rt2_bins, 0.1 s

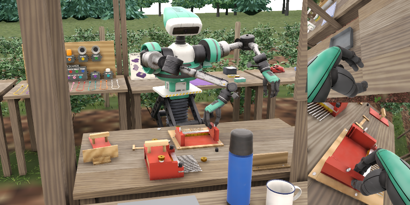R 525 -63 916, 6 -3 -100, -25 -97 2, 10, tips 16 33 125, 23 58 126, 7 59 125, -10 43 56, -22 42 50. L 432 378 1008, 0 1 -100, -100 -8 0, 32, tips 15 -23 124, 24 -70 126, 6 -70 125, -10 -40 66, -21 -39 59. Base. Camera 1879 -911 1505, -90 35 -28, 37 93 -3

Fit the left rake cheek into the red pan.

0 128 128 125 128 128 128 255 128 128 128 128 128 128 128 128 128 128 128 128 128 128 128 128 128 128 128 128 128 171 128 128 128 128 128 128 128 128 128 128 128 128 128 128 128 128 128 128
